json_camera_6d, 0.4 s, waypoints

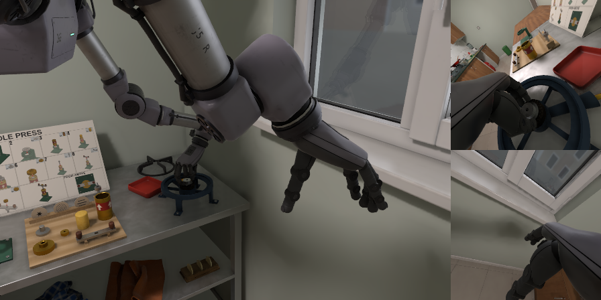R 149 76 511, 1 93 37, 98 -9 19, 96, tips 15 -12 123, 26 105 124, 5 106 125, -16 106 122, -40 102 103. L -147 111 1304, 2 93 37, 70 -27 66, 36, tips 15 -22 124, 23 -73 126, 5 -73 125, -11 -40 66, -27 -37 60. Base. Camera 674, -1 -93 -37
{"right": {"position": [0.149, 0.076, 0.511], "rotation": [-0.206, -0.361, 0.910, 0.979, -0.088, 0.186], "gripper": 0.096, "thumb": [0.015, -0.012, 0.123], "index": [0.026, 0.105, 0.124], "middle": [0.005, 0.106, 0.125], "ring": [-0.016, 0.106, 0.122], "little": [-0.040, 0.102, 0.103]}, "left": {"position": [-0.147, 0.111, 1.304], "rotation": [-0.712, -0.248, 0.657, 0.702, -0.274, 0.658], "gripper": 0.036, "thumb": [0.015, -0.022, 0.124], "index": [0.023, -0.073, 0.126], "middle": [0.005, -0.073, 0.125], "ring": [-0.011, -0.040, 0.066], "little": [-0.027, -0.037, 0.060]}, "base": [0.000, 0.000, 0.000]}

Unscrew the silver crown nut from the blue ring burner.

{"right": {"position": [0.149, 0.076, 0.511], "rotation": [-0.206, -0.361, 0.909, 0.979, -0.088, 0.186], "gripper": 0.096, "thumb": [0.015, -0.012, 0.123], "index": [0.026, 0.105, 0.124], "middle": [0.005, 0.106, 0.125], "ring": [-0.016, 0.106, 0.122], "little": [-0.040, 0.102, 0.103]}, "left": {"position": [-0.148, 0.111, 1.304], "rotation": [-0.714, -0.253, 0.653, 0.700, -0.273, 0.660], "gripper": 0.022, "thumb": [0.015, -0.030, 0.124], "index": [0.022, -0.063, 0.125], "middle": [0.005, -0.065, 0.125], "ring": [-0.012, -0.040, 0.065], "little": [-0.027, -0.037, 0.060]}, "base": [0.000, 0.000, 0.000]}
